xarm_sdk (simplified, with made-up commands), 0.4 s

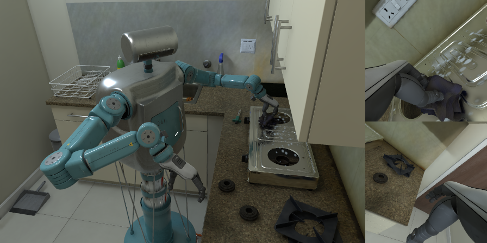R 439 -320 1123, 0 0 -100, 99 14 0, 92, tips 15 -7 124, 21 101 125, 4 100 125. L 429 518 982, 1 -1 -100, -89 -45 -1, 12, tips 32 -24 126, 22 -55 127, 6 -47 125. Base. Camera 831 -869 1762, -50 71 -50, 83 56 -4
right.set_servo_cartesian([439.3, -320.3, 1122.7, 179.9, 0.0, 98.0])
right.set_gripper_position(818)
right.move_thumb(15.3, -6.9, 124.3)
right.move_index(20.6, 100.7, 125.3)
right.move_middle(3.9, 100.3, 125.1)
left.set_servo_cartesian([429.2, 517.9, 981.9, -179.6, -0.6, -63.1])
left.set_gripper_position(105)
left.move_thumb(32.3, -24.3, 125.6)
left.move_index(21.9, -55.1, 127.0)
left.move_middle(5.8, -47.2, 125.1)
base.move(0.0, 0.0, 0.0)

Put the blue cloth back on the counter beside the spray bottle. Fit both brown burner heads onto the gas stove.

right.set_servo_cartesian([439.6, -319.6, 1122.8, 180.0, 0.1, 98.0])
right.set_gripper_position(821)
right.move_thumb(15.3, -7.2, 124.6)
right.move_index(20.5, 99.9, 125.2)
right.move_middle(3.8, 100.1, 125.1)
left.set_servo_cartesian([366.2, 595.5, 976.4, -180.1, 0.2, -58.5])
left.set_gripper_position(3)
left.move_thumb(21.0, -67.9, 108.5)
left.move_index(17.8, -26.4, 113.1)
left.move_middle(5.0, -37.1, 119.0)
base.move(0.0, -0.1, 0.0)
